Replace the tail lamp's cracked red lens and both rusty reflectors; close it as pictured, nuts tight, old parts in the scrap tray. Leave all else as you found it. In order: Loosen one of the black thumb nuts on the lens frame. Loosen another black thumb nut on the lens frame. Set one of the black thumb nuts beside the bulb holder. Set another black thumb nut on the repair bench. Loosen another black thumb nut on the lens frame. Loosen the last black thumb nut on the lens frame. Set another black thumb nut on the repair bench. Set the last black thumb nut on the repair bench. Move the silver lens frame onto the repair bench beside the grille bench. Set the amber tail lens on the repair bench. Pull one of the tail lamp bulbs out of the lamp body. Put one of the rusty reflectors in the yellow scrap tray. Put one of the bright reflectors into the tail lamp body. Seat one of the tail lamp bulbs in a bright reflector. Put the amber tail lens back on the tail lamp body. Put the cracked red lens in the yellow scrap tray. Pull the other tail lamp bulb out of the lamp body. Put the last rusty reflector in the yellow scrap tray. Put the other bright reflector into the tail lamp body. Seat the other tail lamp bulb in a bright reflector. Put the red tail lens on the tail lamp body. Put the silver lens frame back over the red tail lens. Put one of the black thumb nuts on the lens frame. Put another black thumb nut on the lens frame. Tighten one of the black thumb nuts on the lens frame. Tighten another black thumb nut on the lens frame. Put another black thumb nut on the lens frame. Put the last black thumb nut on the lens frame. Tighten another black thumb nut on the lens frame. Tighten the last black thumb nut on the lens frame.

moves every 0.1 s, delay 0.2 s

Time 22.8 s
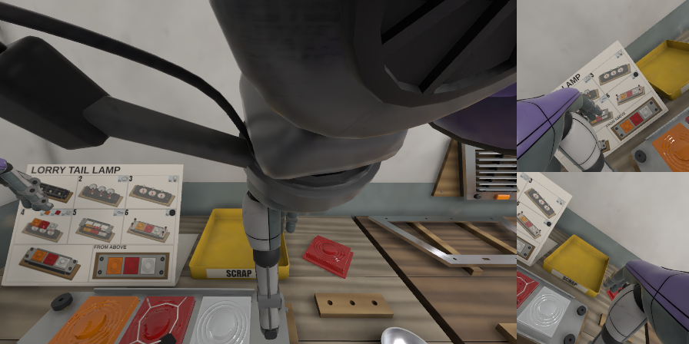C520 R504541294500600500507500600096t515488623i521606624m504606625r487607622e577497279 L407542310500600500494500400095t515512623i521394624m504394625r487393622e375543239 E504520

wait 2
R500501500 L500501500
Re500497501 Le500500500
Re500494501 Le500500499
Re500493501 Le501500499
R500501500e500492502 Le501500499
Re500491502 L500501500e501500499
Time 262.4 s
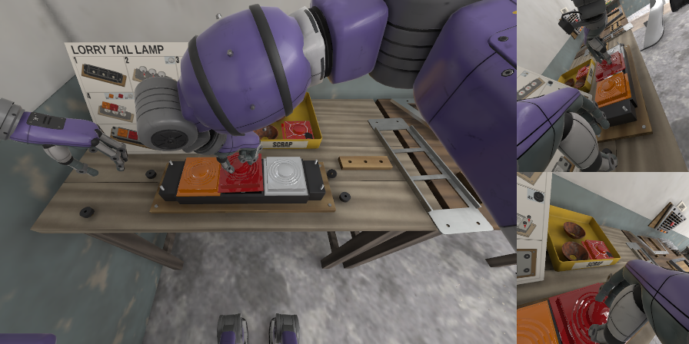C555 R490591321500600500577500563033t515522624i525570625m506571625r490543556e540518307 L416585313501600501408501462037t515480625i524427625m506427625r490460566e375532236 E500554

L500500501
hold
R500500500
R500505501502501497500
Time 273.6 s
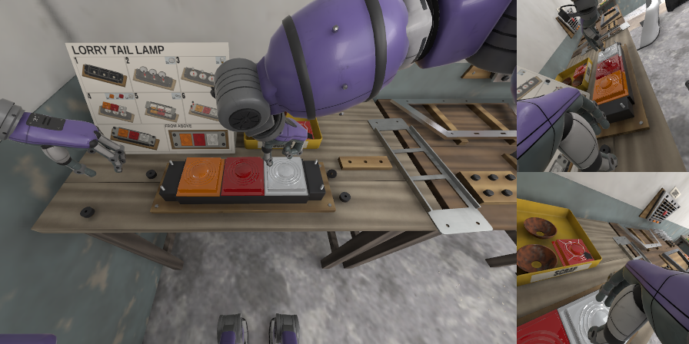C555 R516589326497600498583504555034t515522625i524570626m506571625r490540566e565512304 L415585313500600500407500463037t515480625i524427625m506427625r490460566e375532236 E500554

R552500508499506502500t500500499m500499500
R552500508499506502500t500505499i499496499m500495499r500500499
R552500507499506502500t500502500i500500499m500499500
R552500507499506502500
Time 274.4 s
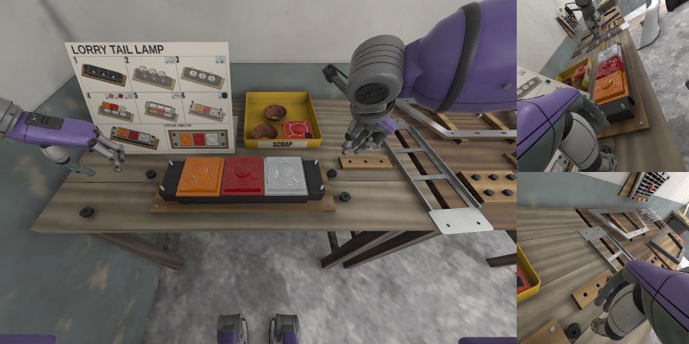C555 R558589332489599496591512541016t515531624i524563625m506563625r490540566e603514285 L415585313500600500407500463037t515480625i524427625m506427625r490460566e375532236 E500554

R552500507499506502500
R552500507500505502500
R551500508500505502500e512505481
R551500508499506502500e509503485
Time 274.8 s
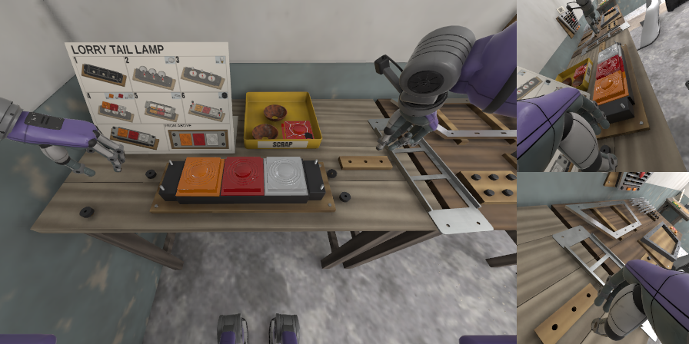C555 R584589336484599496594516531017t515531624i524563625m506563625r490540566e614519273 L415585313500600500407500463037t515480625i524427625m506427625r490460566e375532236 E500554

R551500507499506502500e507504488
R552500507500506502500e505504491
R553500507500506502500
R552500508499506502500
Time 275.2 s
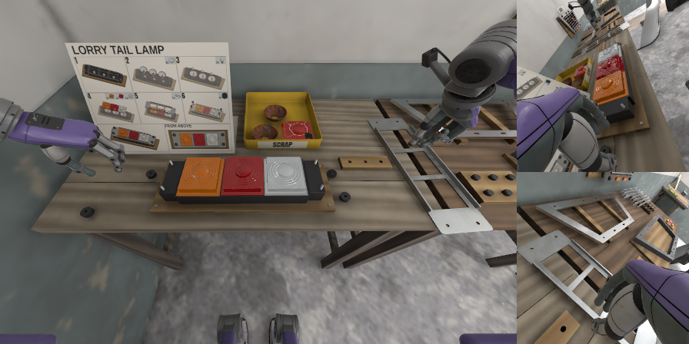C555 R606589339480598496595521523017t515531624i524563625m506563625r490540566e618521266 L415585313500600500407500463037t515480625i524427625m506427625r490460566e375532236 E500554

R551500508499506502500
R551501508500506502500
R544509506500505502500
R532523505500504501500
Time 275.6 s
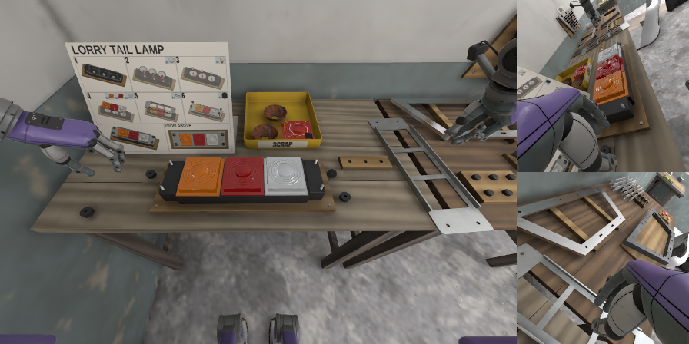C555 R629589342476597496596525514017t515531624i524563625m506563625r490540566e618523266 L415585313500600500407500463037t515480625i524427625m506427625r490460566e375532236 E500554

R518531503
R507531502
R501522501
R499510500
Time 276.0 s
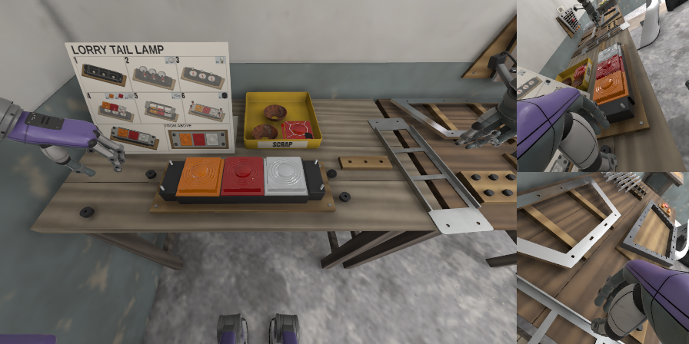C555 R644597344473596498596527508017t515531624i524563625m506563625r490540566e616527271 L415585313500600500407500463037t515480625i524427625m506427625r490460566e375532236 E500554

R499502500
hold
hold
R498509500
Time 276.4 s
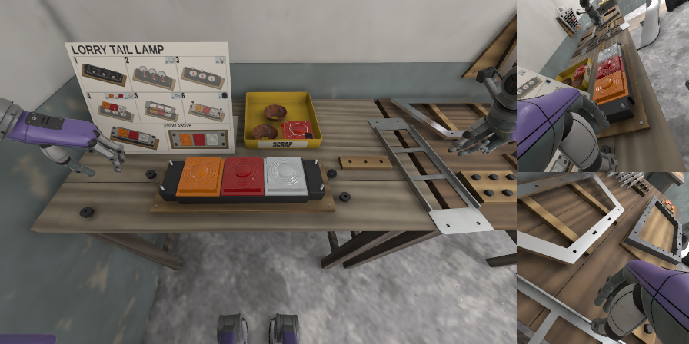C555 R644603344473596498596527508017t515531624i524563625m506563625r490540566e615529272 L415585313500600500407500463037t515480625i524427625m506427625r490460566e375532236 E500554

R496518500
R495521500
R496519500
R498517500e496503507
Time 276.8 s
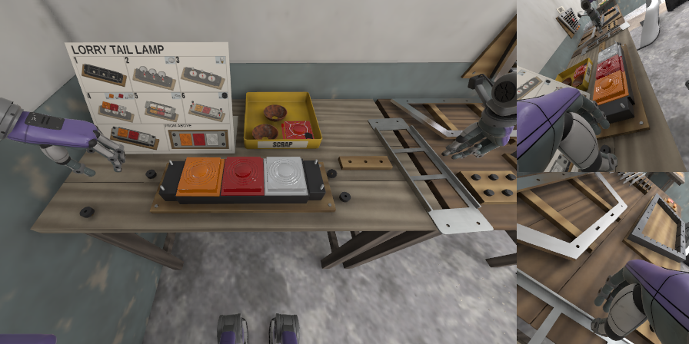C555 R643607345474596498596526508017t515531624i524563625m506563625r490540566e615531273 L415585313500600500407500463037t515480625i524427625m506427625r490460566e375532236 E500554

R500514500e496502507
R500508500e499504503
hold
Ri500501501
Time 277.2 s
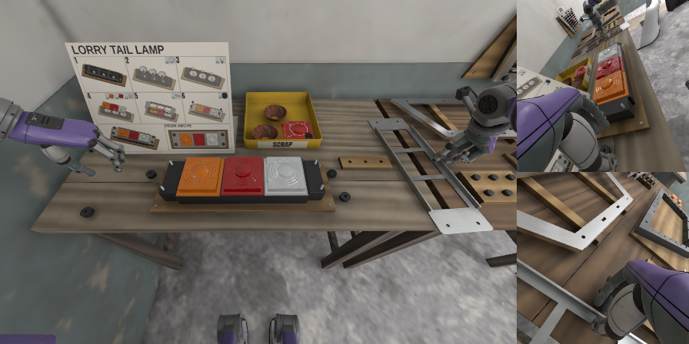C555 R642614345474596498596526508017t515531624i524562625m506563625r490540566e614533275 L415585313500600500407500463037t515480625i524427625m506427625r490460566e375532236 E500554

hold
Rt500503500i500500501m500498500
Rt500505500i500497501m500495500
Rt500505500i500496500
Rt500505500i500496500m500495500
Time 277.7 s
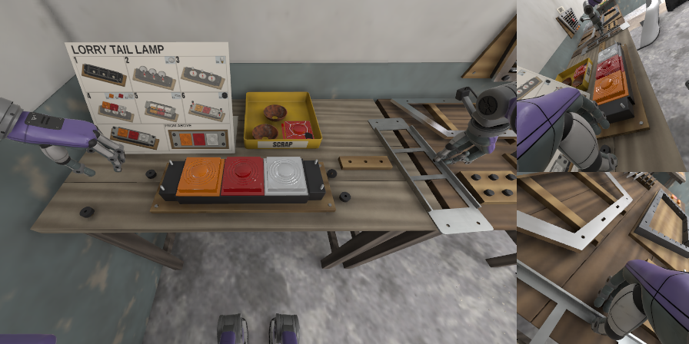C555 R643614345474597498596526508015t515531624i524561625m506562625r490540566e614533275 L415585313500600500407500463037t515480625i524427625m506427625r490460566e375532236 E500554

Rt500505500i500495500m500495500
Rt500500499m500495500
Rt500499500i500496501m500495500
Rt501510497i499497499m500496498r500500499
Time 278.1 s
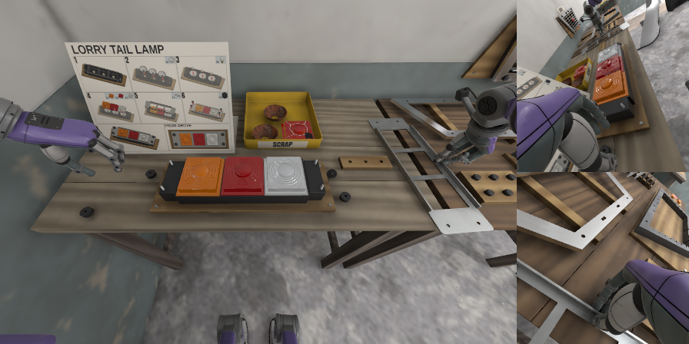C555 R642614345474596498596526508003t515537625i524555625m506555625r490540566e614533275 L415585313500600500407500463037t515480625i524427625m506427625r490460566e375532236 E500554

R499501500t503530488i497490495m499489493r500500497
Rt506545473i495482489m498482487
Rt508547469i495479488m498479486r500500497
Ri495478488r500500497
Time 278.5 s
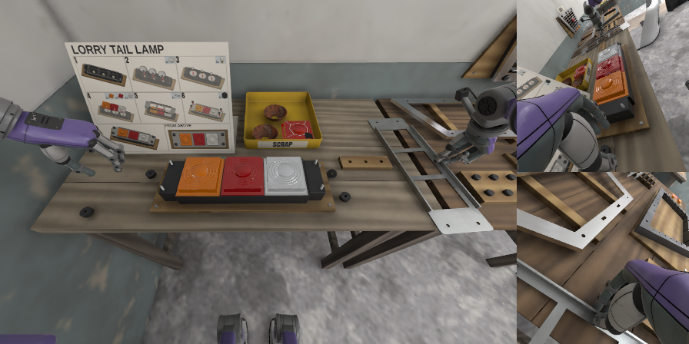C555 R642614345474596498596526508000t515539624i523553625m506553625r490541565e614533275 L415585313500600500407500463037t515480625i524427625m506427625r490460566e375532236 E500554

Ri494479488r500500497
Rr500500497
Rr500500497
hold
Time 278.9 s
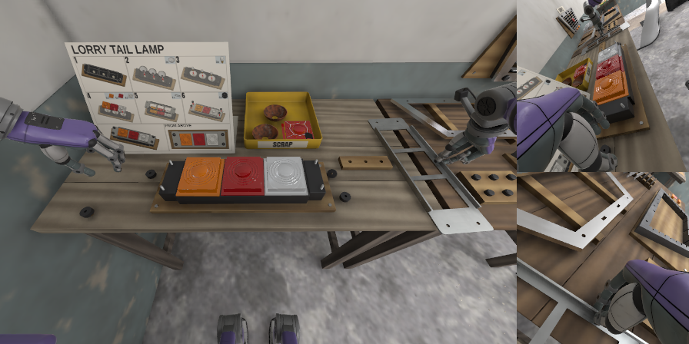C555 R642615345474597498596526508000t515540624i523552624m506553624r490541561e614533275 L415585313500600500407500463037t515480625i524427625m506427625r490460566e375532236 E500554

Rr500501497
hold
hold
R501498500r500501499
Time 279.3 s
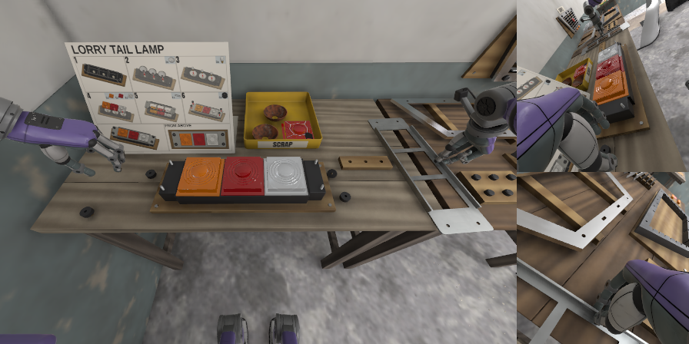C555 R642615345474597498596526508000t515540624i523552624m506553624r490541557e614533275 L415585313500600500407500463037t515480625i524427625m506427625r490460566e375532236 E500554

R500495500
R500490500
R499485500
R499481500
R499478500
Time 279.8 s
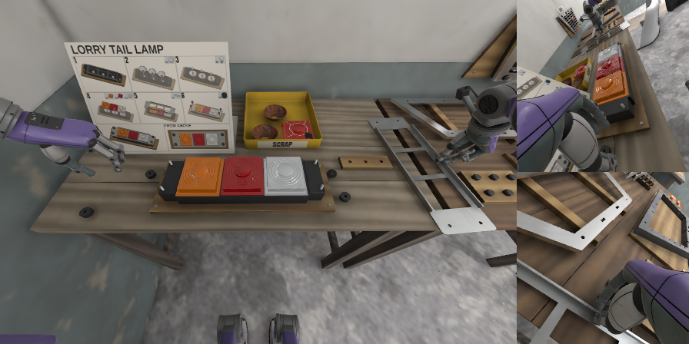C555 R642613344474597498596526508000t515539624i523552624m506553625r490542556e614532274 L415585313500600500407500463037t515480625i524427625m506427625r490460566e375532236 E500554

R500478500
R500482500
R500489500
hold
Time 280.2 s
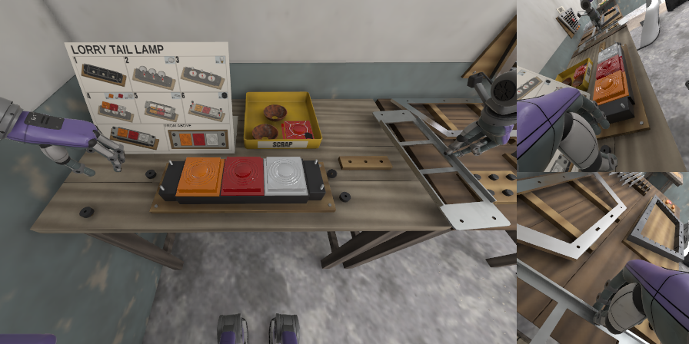C555 R642605345474597498596526508000t515540624i523552624m506553625r490542556e615529272 L415585313500600500407500463037t515480625i524427625m506427625r490460566e375532236 E500554

hold
R500488500500500502500
R500477500
R499471499500500502500
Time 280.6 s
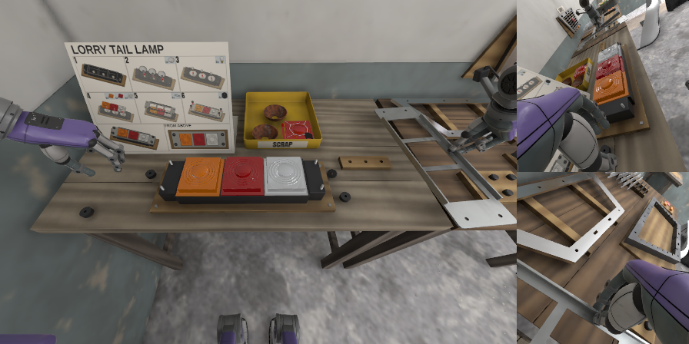C555 R642602345474597498596526508000t515540624i523552624m506553625r490542556e615528272 L415585313500600500407500463037t515480625i524427625m506427625r490460566e375532236 E500554

R497472499499499502500
R485477499499495502500
R471483499500490502500
R462490498500487501500e506493489
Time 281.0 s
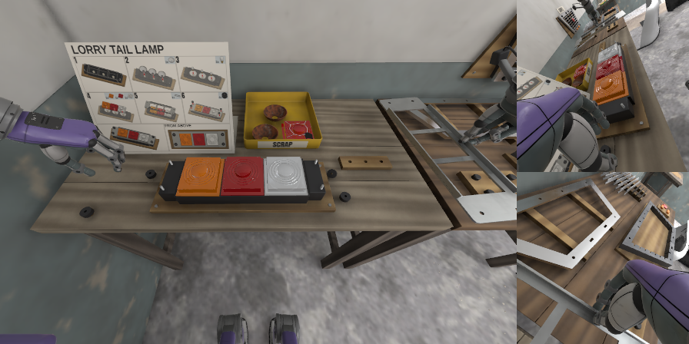C555 R642593345473596498596527508000t515539624i523552624m506553625r490542556e616525270 L415585313500600500407500463037t515480625i524427625m506427625r490460566e375532236 E500554

R458496498500485501500e504495492
R456499499500485501500e503497495
R457499499500485502500e501498497
R457499498500485502500e500498499
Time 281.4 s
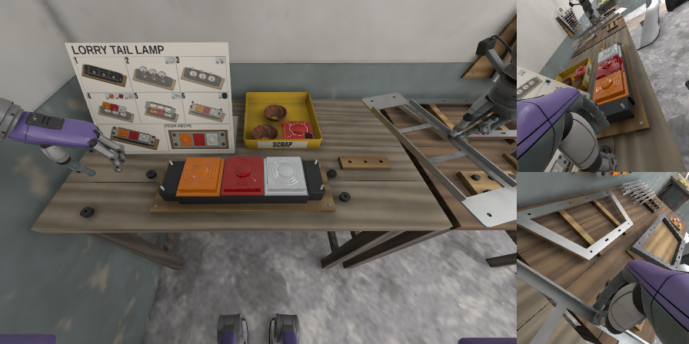C555 R629587344473596494593528523000t515539624i523552624m506553625r490542556e618522266 L415585313500600500407500463037t515480625i524427625m506427625r490460566e375532236 E500554

R457499498500485501500e498498502
R456499498499485501500e496497506
R457498498499485501500e496497507
R456499498500485502500e495496508
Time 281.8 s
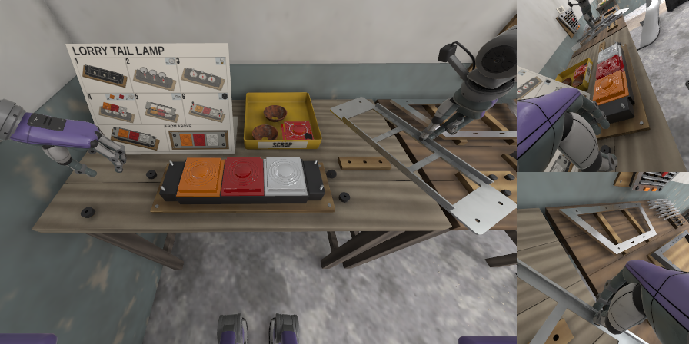C555 R608588343476596487584527547000t515539624i523552624m506553625r490542556e619522265 L415586313500600500407500463037t515480625i524427625m506427625r490460566e375532237 E500554

R456498498500485502500
R456499498499484501500
R456499498499484501500
R456499498500485501500
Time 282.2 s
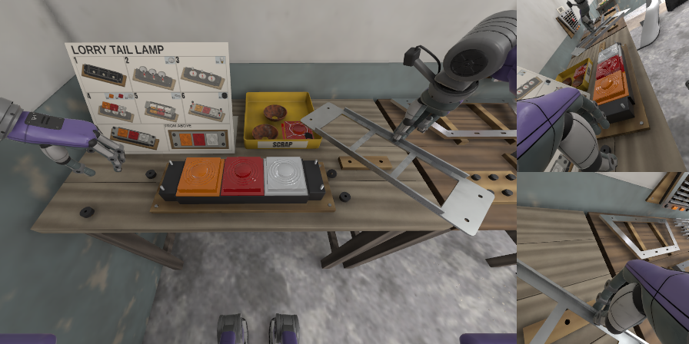C555 R589587342479596482571528564000t515539624i523552624m506553625r490542556e617520268 L415585313500600500407500463037t515480625i524427625m506427625r490460566e375532236 E500554

R456499498500485501500e488494516
R457499498499485501500e486492517
R456499498499484501500
R455499498499485501500
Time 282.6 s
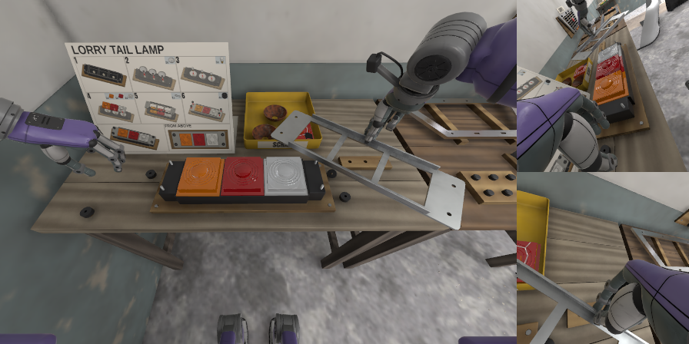C555 R572588341483596479557527578000t515539624i523552624m506553625r490542556e612518275 L415585313500600500407500463037t515480625i524427625m506427625r490460566e375532236 E500554

R455498498500485501500
R454499498500485501500
R452499498499486501500e475494522
R448499498499487501500e470493524
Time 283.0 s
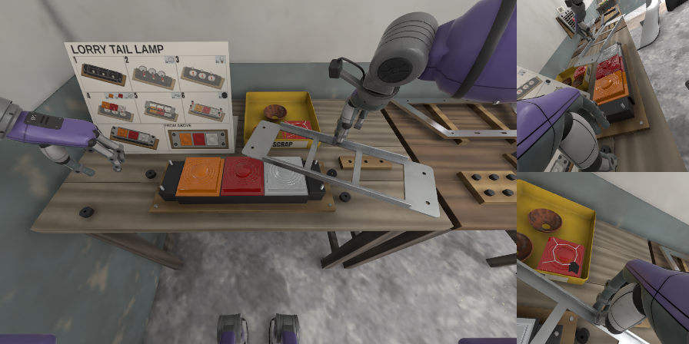C555 R550587339489596475534527590000t515539624i523552624m506553625r490542556e605516283 L415585313500600500407500463037t515480625i524427625m506427625r490460566e375532236 E500554

R447498499499488501500t507545470m498478485r500501500e465495525
R447499500499491501500
R446499500500492501500
R448499500500493500500
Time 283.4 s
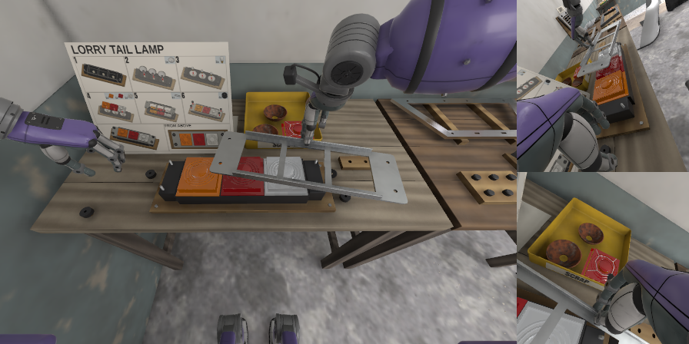C555 R529587339494596473516527595000t515539624i523552624m506553625r490543556e592513293 L415585313500600500407500463037t515480625i524427625m506427625r490460566e375532236 E500554

R448498500499494500500
R448499499499494501500
R451502499500494501500e459502512
R468509500500496500500e470505508
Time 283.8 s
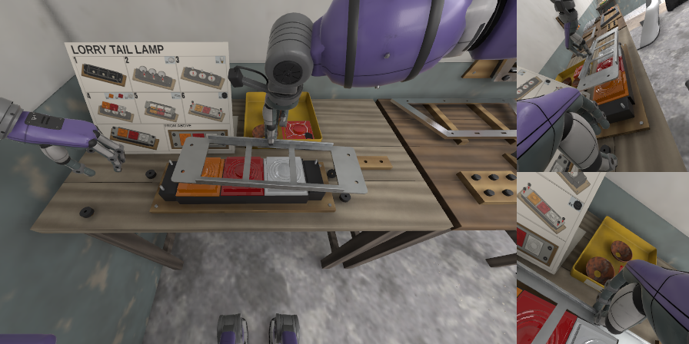C555 R506587339497596473506527596000t514539624i523552624m506553625r490543556e575514302 L415585313500600500407500463037t515480625i524427625m506427625r490460566e375532236 E500554

R484515500e483508505
R494512500499499501500
hold
hold
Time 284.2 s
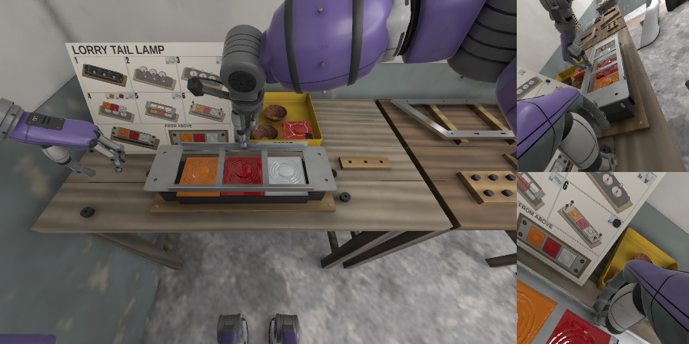C555 R491591339499596473499527596000t514539624i523552624m506553625r490543556e561516306 L415585313500600500407500463037t515480625i524427625m506427625r490460566e375532236 E500554

hold
hold
R501499500499500499500
R501500500498501498500
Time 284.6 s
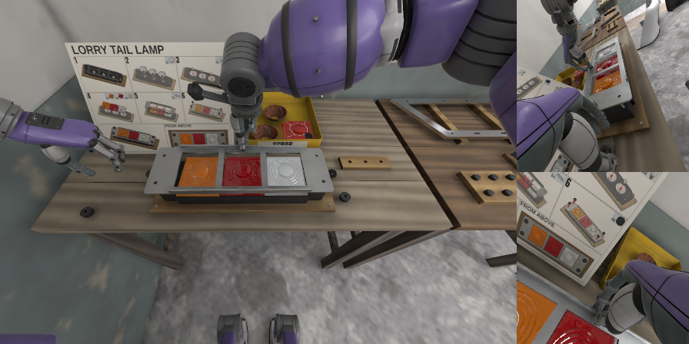C555 R490593339498596473499527596000t514539624i523552624m506553625r490543556e561517306 L415585313500600500407500463037t515480625i524427625m506427625r490460566e375532236 E500554

R501502501497503496500
R501503501497503496500
hold
R500500500499500499500
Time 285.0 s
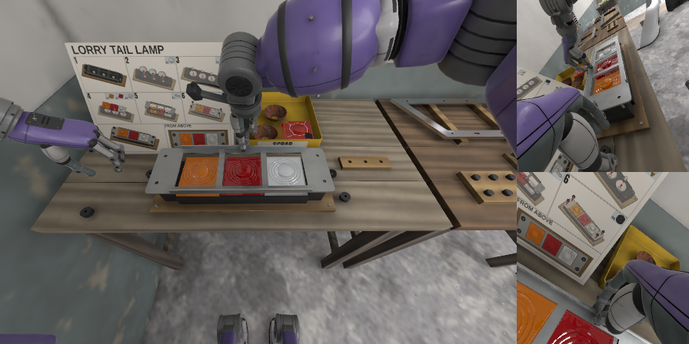C555 R490593339501596471502529596000t514539624i523552624m506553625r490543556e559517306 L415585313500600500407500463037t515480625i524427625m506427625r490460566e375532236 E500554

hold
hold
R500501500499500501500
R500503499
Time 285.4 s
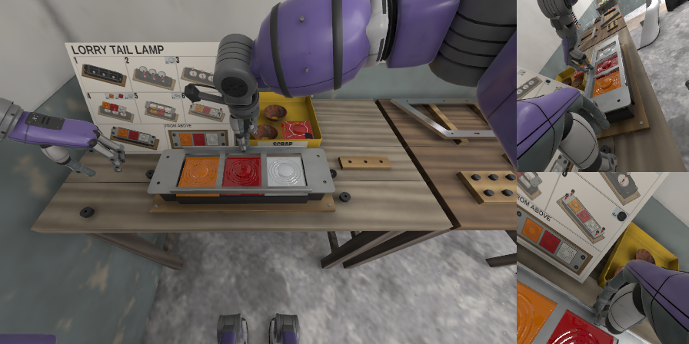C555 R490594339502596471503529596000t514539624i523552624m506553625r490543556e558517307 L415585313500600500407500463037t515480625i524427625m506427625r490460566e375532236 E500554

R502503499499499501500
R502502500
R501501501
R499500502
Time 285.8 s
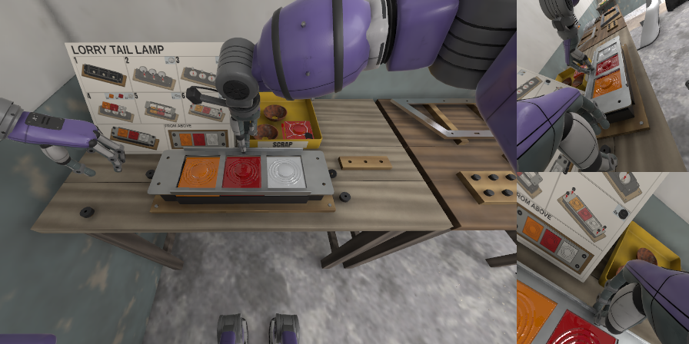C555 R491595339501596471502529596000t514539624i523552624m506553625r490543556e559518307 L415585313500600500407500463037t515480625i524427625m506427625r490460566e375532236 E500554

R497499501
R497499499
R498500498
R500500498
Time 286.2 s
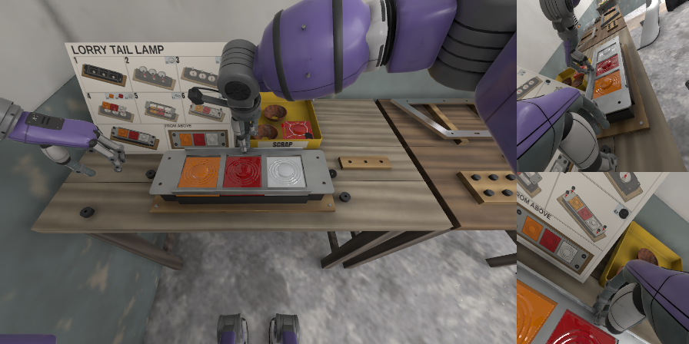C555 R491596339501596471502529596000t514539624i523552624m506553625r490543556e558519307 L415585313500600500407500463037t515480625i524427625m506427625r490460566e375532236 E500554

R501500498
R503500499
R503499500
R502499501
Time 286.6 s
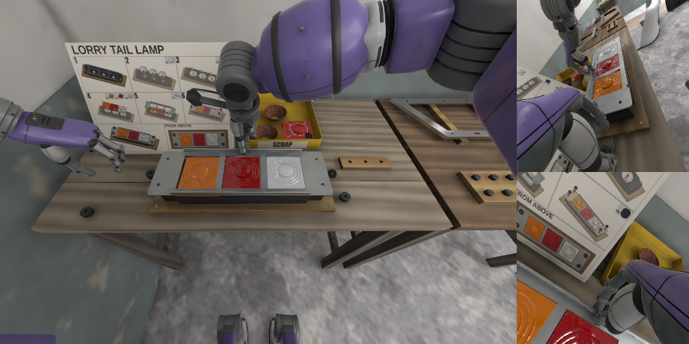C555 R490596338501596471502529596000t514539624i523552624m506553625r490543556e558519307 L415585313500600500407500463037t515480625i524427625m506427625r490460566e375532236 E500554

R501499502
R499500502
R498500501
R497500499
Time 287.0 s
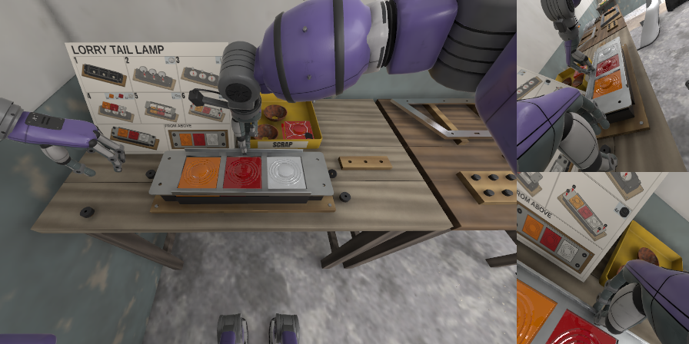C555 R491596339501596471502529596000t514539624i523552624m506553625r490543556e559519307 L415585313500600500407500463037t515480625i524427625m506427625r490460566e375532236 E500554

Rt508545470i495480489m498477484
R500499498
R501499498
R502499499
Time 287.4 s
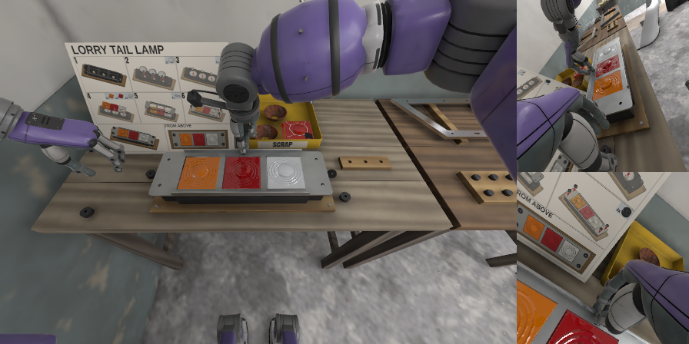C555 R490597339501596470502530596000t514539624i523552624m506553625r490543556e558519307 L415585313500600500407500463037t515480625i524427625m506427625r490460566e375532236 E500554

R501500500
R500500501
hold
hold
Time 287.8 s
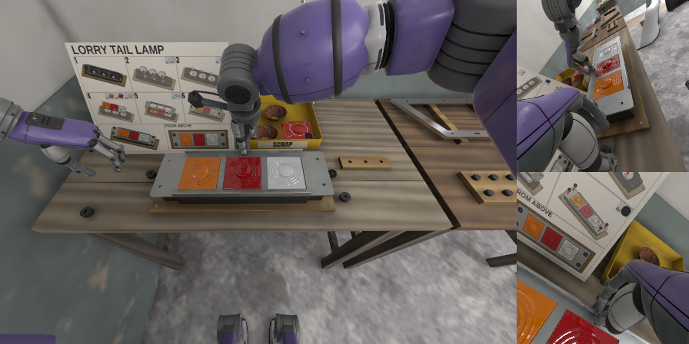C555 R491597338501596471502529596000t515539624i524552624m506553625r490543556e558519307 L415585313500600500407500463037t515480625i524427625m506427625r490460566e375532236 E500554

hold
R502499500
hold
R501499501
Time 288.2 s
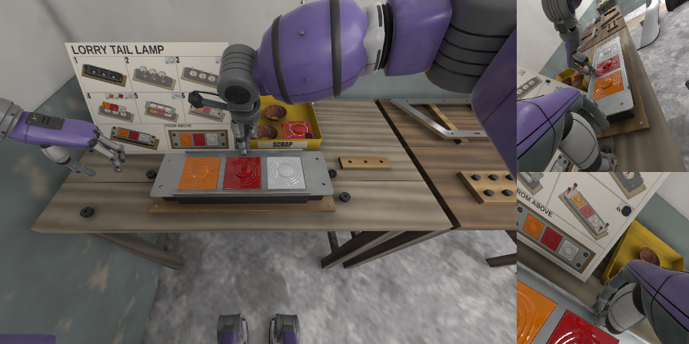C555 R490597339501596471502529596000t515539624i524552624m506553625r490543556e558520307 L415585313500600500407500463037t515480625i524427625m506427625r490460566e375532236 E500554

R500500502
R498500501
R498500500
R498500499
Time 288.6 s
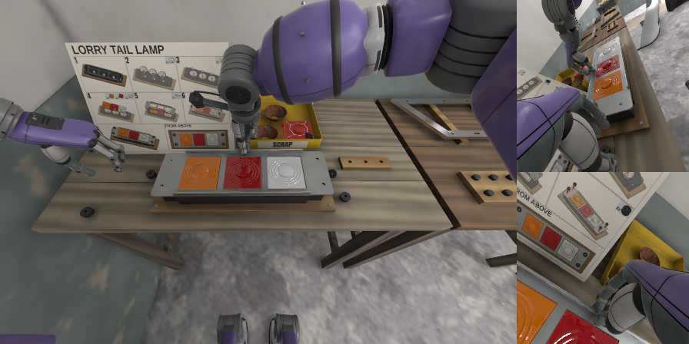C555 R491598339501596470502530596000t515539624i524552624m506553625r490543556e558520307 L415585313500600500407500463037t515480625i524427625m506427625r490460566e375532236 E500554

R499499498
R501499497
R502499498
R503500500
